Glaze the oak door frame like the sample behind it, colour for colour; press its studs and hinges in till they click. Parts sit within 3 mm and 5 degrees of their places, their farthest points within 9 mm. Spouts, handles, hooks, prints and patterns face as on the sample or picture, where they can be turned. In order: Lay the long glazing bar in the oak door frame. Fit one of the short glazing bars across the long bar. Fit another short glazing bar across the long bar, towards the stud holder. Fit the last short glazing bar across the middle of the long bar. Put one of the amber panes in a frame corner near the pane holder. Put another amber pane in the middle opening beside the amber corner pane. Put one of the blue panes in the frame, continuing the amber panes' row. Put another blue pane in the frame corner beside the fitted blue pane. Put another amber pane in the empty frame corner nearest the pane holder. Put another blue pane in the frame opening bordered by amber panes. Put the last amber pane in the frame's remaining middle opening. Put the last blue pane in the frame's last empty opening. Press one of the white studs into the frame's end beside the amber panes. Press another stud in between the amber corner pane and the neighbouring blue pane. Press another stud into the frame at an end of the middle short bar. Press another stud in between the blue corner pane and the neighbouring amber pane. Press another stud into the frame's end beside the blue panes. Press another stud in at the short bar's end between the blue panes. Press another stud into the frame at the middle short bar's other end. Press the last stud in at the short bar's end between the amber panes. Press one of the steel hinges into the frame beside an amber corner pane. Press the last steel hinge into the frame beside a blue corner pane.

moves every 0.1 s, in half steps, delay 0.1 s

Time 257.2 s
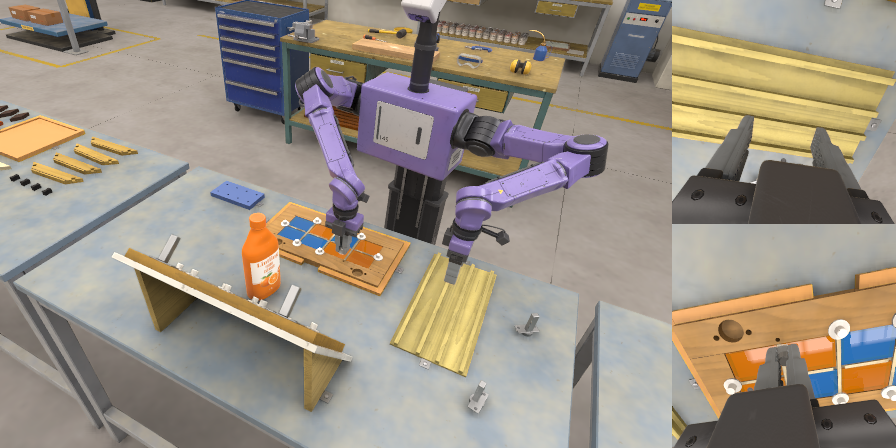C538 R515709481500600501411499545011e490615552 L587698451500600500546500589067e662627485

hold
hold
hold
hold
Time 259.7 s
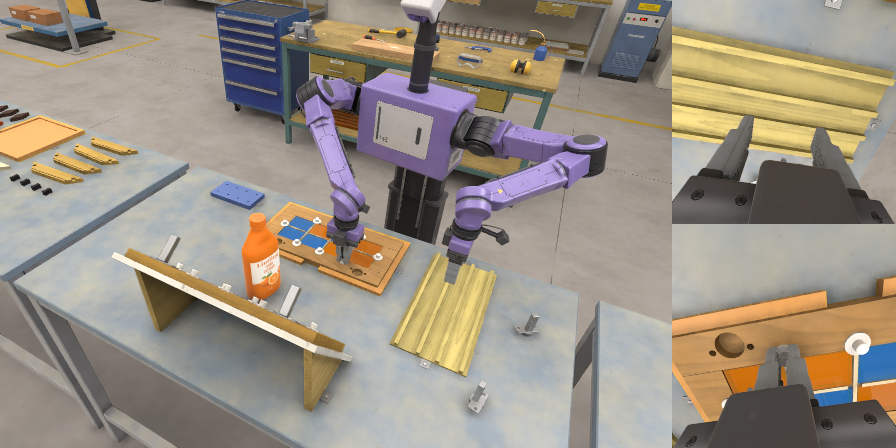C538 R515716480500600500411500546011e491620549 L587698451500600500546500589067e662627485

L528502485500484500500
R500486500 L555502466500472500500
R501480502 L582504450500466500500
R501456502 L600502437500464500500
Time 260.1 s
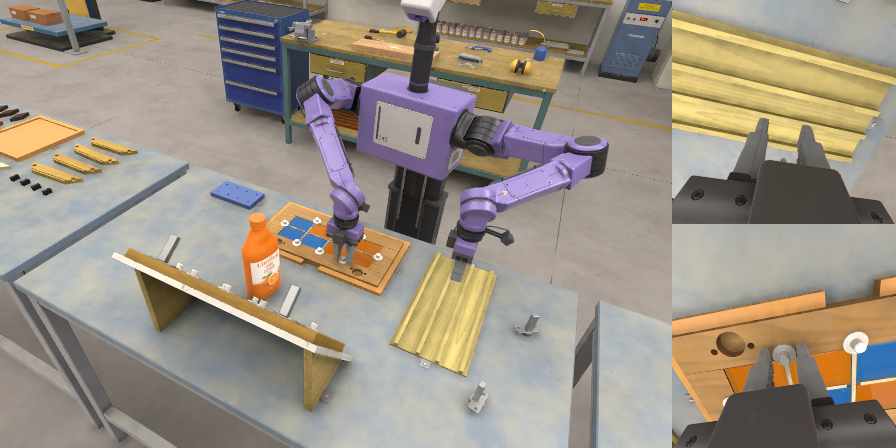C538 R515715479500600499411500546028e491619549 L590698449500600500539500592035e664629486

R498428504 L609504433500466500500
R481414521 L611504432500466500500
R451422549e456438556 L611504432500466497500
R427446576e433442572 L611502432500466497500
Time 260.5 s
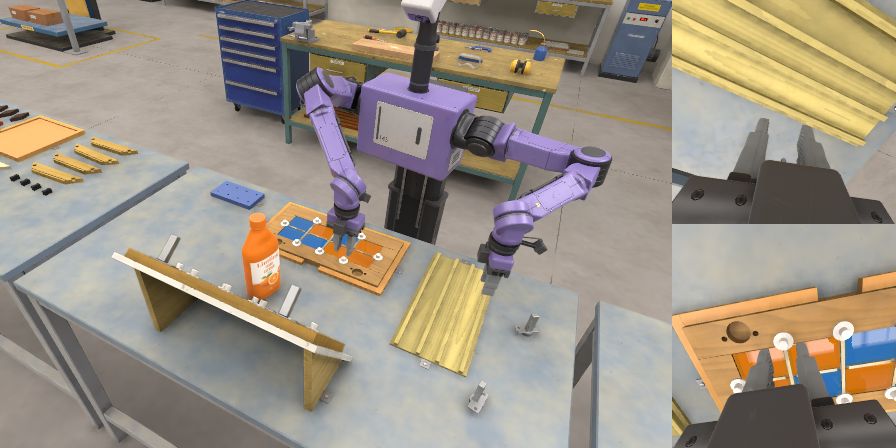C538 R515705480500600499411500546028e490613552 L608698437499600500519500598035e672639492

R408472592e423452581 L610502430500466497500
R401490599e424462586 L598506438499464498500
R401498602e427472591 L577514450499464498500
R401500602e432478595 L553516467499472498500
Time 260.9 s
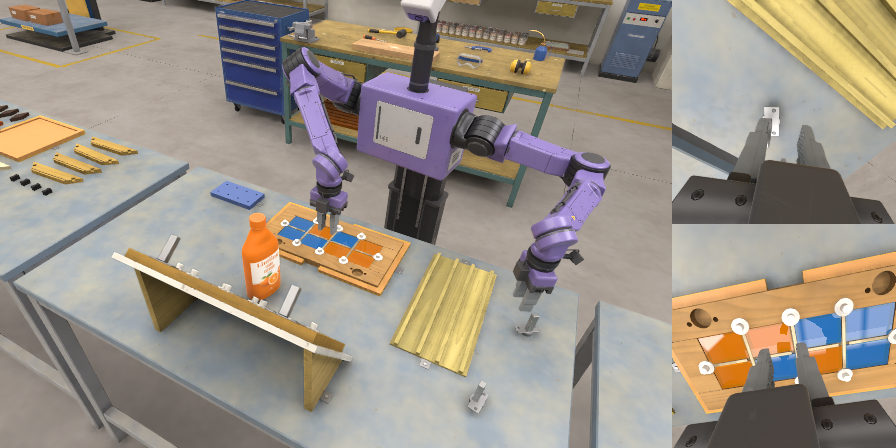C538 R501698494500600499411500546028e479604565 L626699426500600501499499600035e674644494

R402500604e436484599 L527510483499482498500
R399502603e440490602
R397504604e445498605
R397504604e450504609
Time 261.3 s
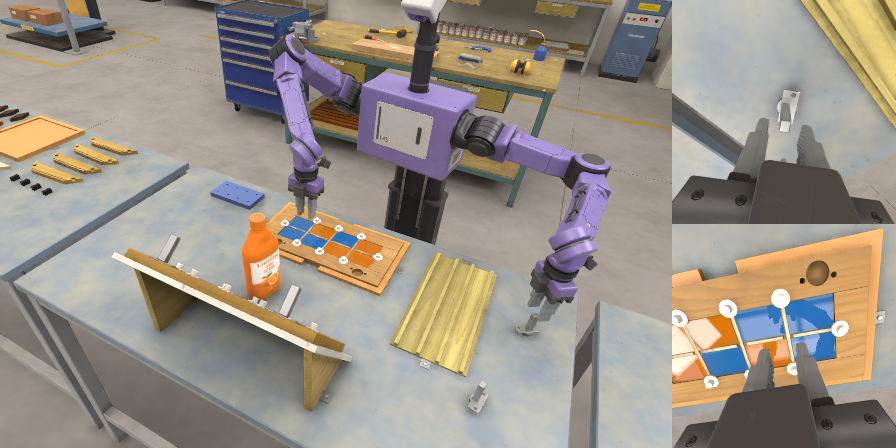C538 R484697511500600499411501546028e467600582 L633701422500600501485499599035e674644494

R400502605e456510612
R402502604e460516614
R401502602e466524615
R399502603e473530614
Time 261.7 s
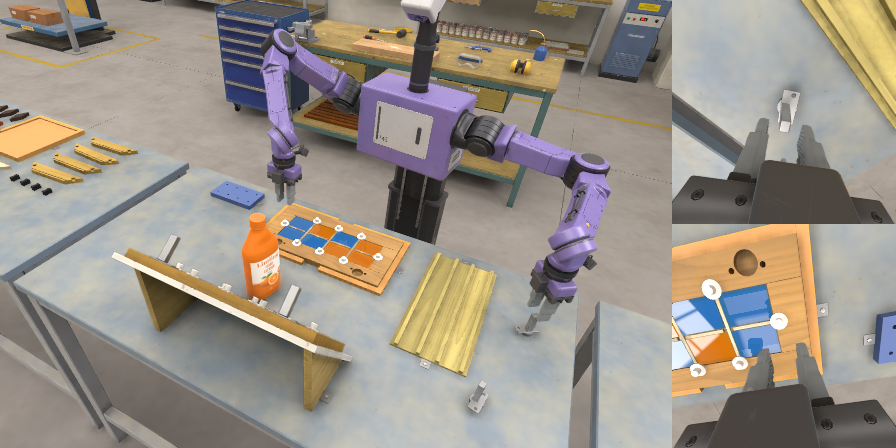C538 R467697528500600499411501546028e459602602 L633701422500600500485500599035e674644494

R399502603e480538614
R408502595e488540604
R426504579e493538583 L500500500
R448504554e498526556
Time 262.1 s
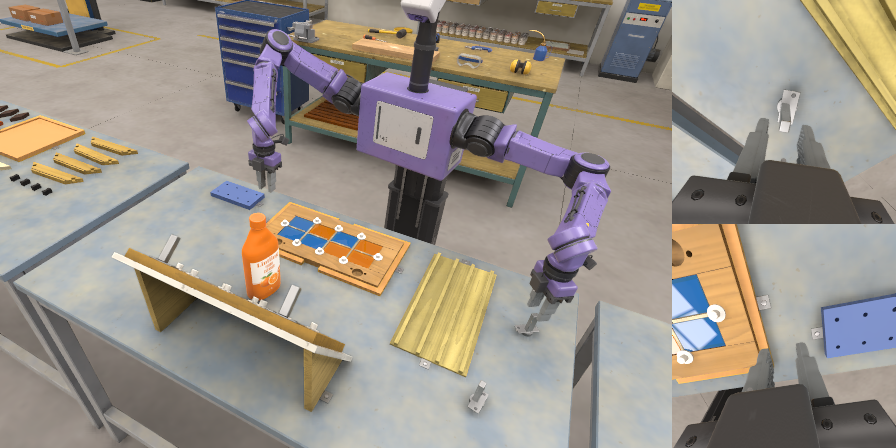C538 R450697545500600499411501546028e455608622 L633701422500600500485500599035e674644494

R472502530e500514527
hold
hold
hold
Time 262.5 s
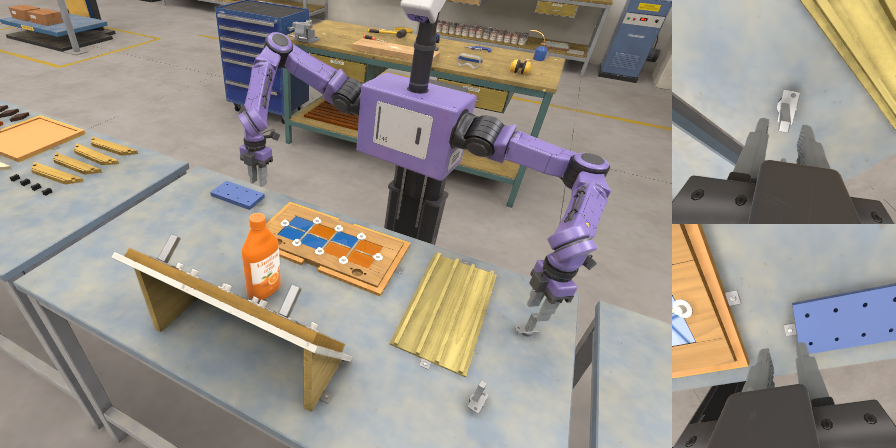C538 R444698552500600499411501546028e455611629 L633701422500600500485500599035e674645494

hold
hold
hold
L500522500
L501542502
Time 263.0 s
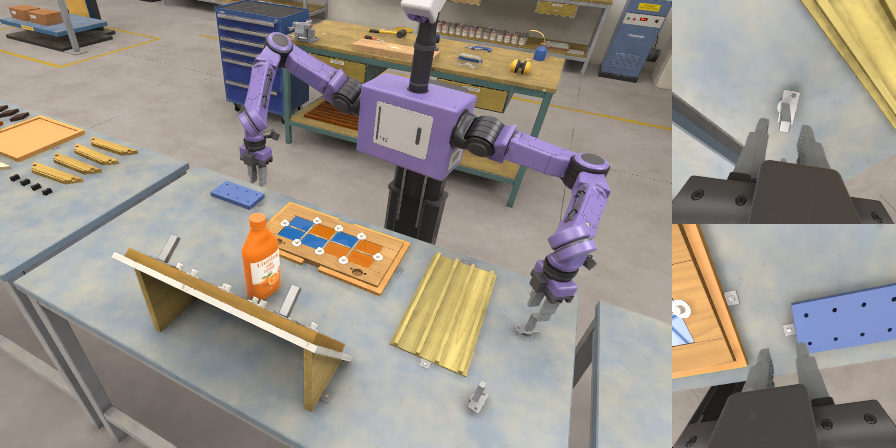C538 R444698552500600500411500546028e455611629 L633701422500600500485500599035e674645494

L500558503
L500560503
L500560503
L500558503
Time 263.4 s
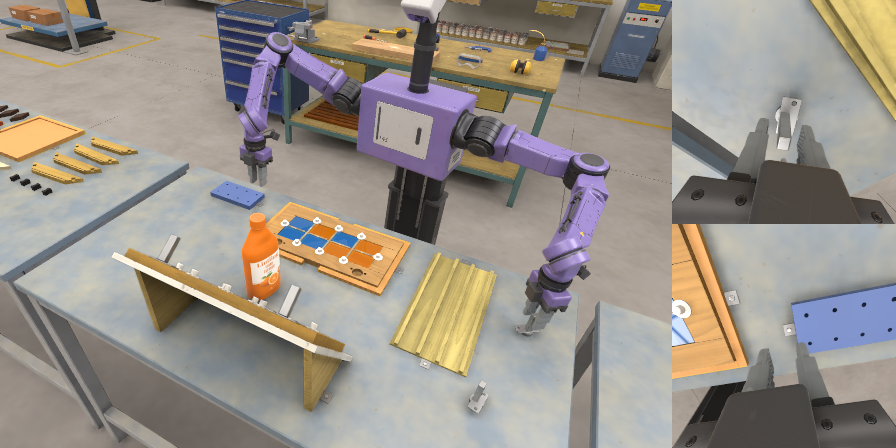C538 R444698552500600500411500546028e455611629 L633710422500600501485499599035e674644494

L500544500
L500526500
hold
hold
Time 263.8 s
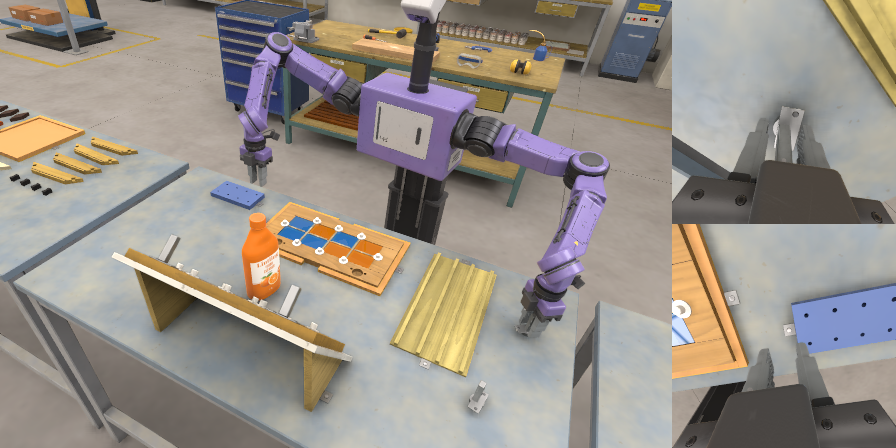C538 R444698552500600500411500546028e455611629 L633718422500600500485500599035e673643493

hold
L500500500498502501465
hold
hold
hold
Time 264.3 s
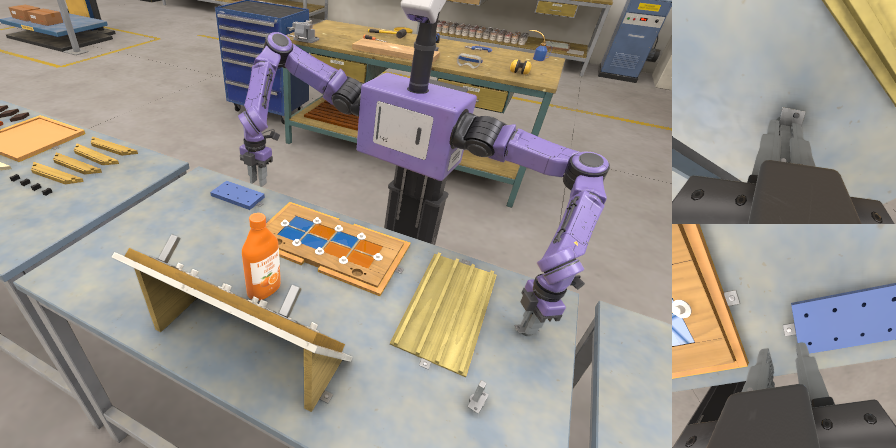C538 R444698552500600500411500546028e455611629 L633718422500600500486500599012e673644493

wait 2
L500468500
L500436500
L500408500
R500500503 L501400502
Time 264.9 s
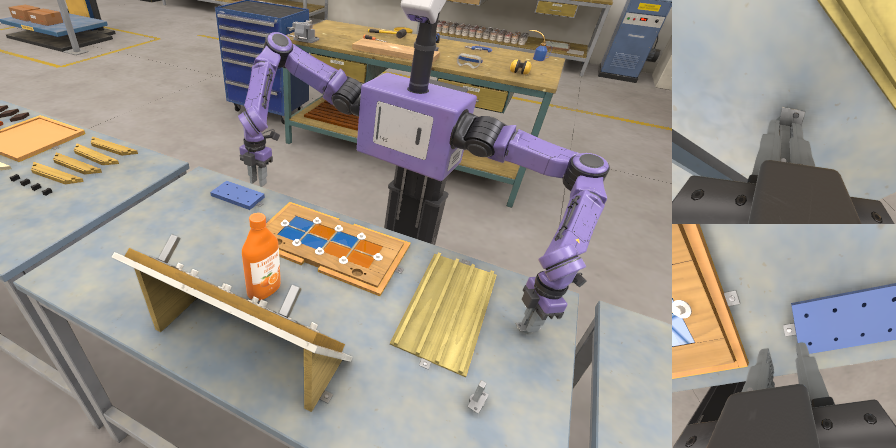C538 R444698552500600500411500546028e455611629 L633714422500600500486500599012e674645494

L498400501502500499500
L498406501
L500434500
hold
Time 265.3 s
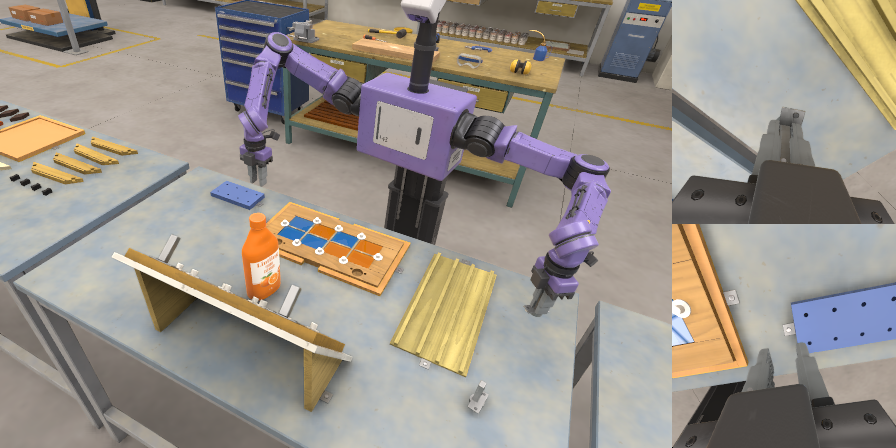C538 R444698552500600500411500546028e455611629 L633697422500600500486500599012e675645495

L500490500
hold
hold
hold
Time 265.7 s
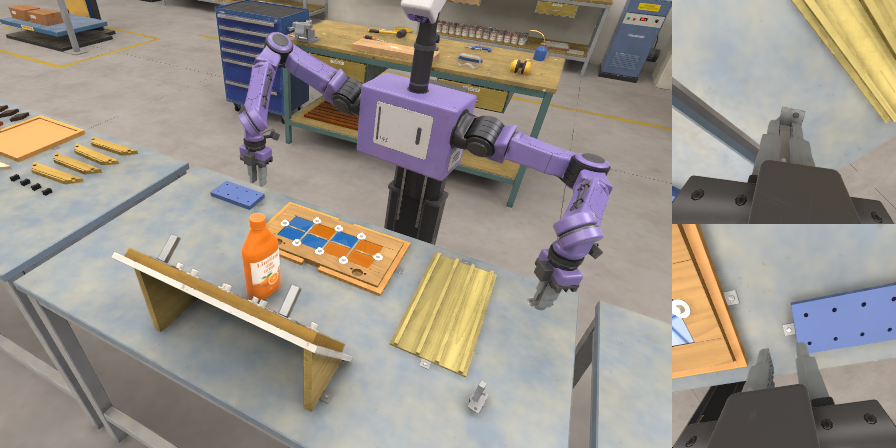C538 R444698552500600500411500546028e455611629 L633693422500600500486500599012e674644495

B504500500
R500500500 B516500500
B532500500
B546500500
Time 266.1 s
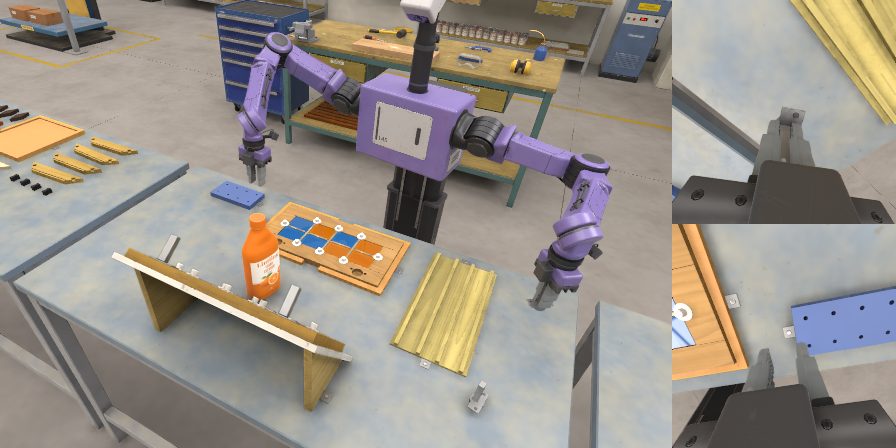C538 R442697550500600499411500546028e453611627 L631692420500600500486500599012e673644493

B552500500
B552500500
L501498502 B544500500
B530500500
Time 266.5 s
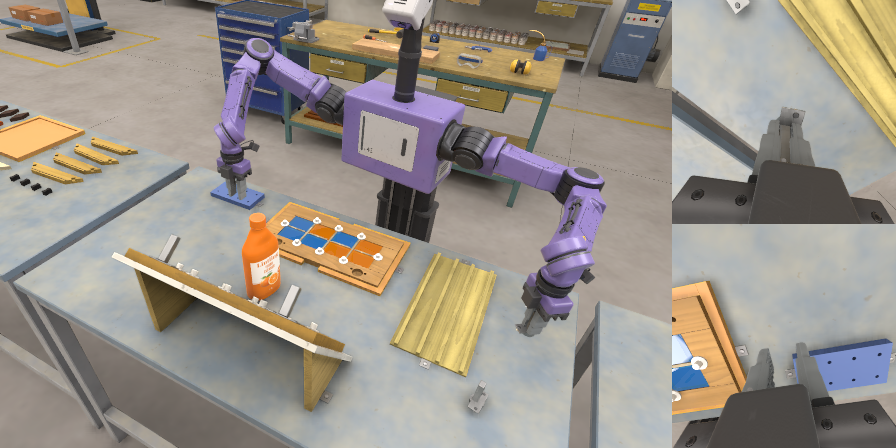C538 R428698530500600500411500546028e442611610 L617693400500600501486499599012e661644476

B513500500
hold
hold
hold
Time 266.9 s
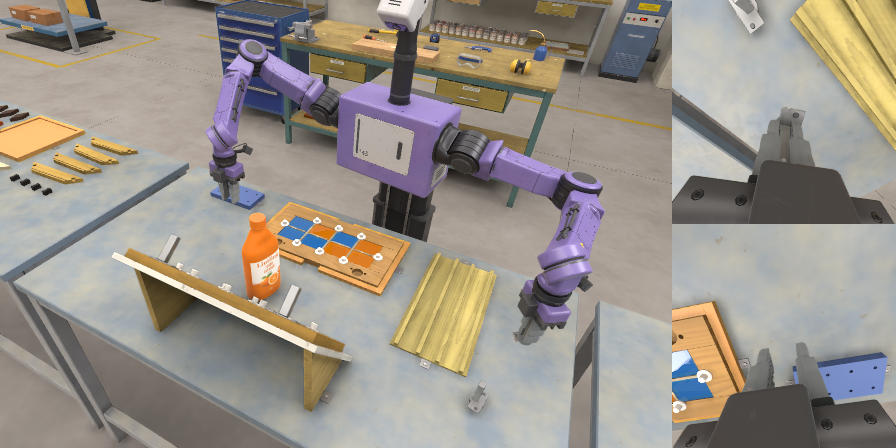C538 R426698527500600500411500546028e437611604 L615693397500600500486500599012e656644470

hold
hold
L482502513500506500500
L463502531500512500500
